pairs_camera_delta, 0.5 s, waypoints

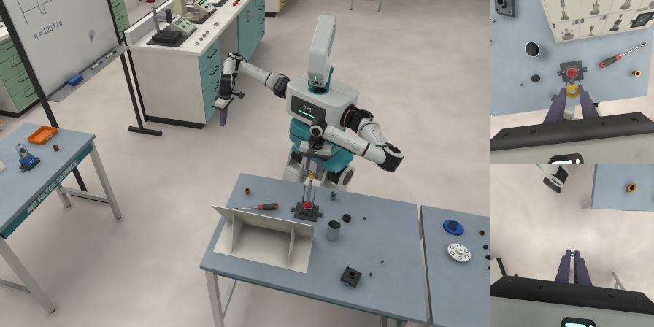R -119 -217 1919, -10 72 69, -38 62 -69, 9. L 302 50 1621, 2 76 65, -96 -17 23, 30. Base. Camera 1348, -3 -76 -65

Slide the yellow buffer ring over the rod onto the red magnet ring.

R: position x=+0 y=+0 z=+0 grip=-9 | L: position x=-7 y=+20 z=-4 grip=-30 | base forward=+0 left=+0 turn_left=+0.0
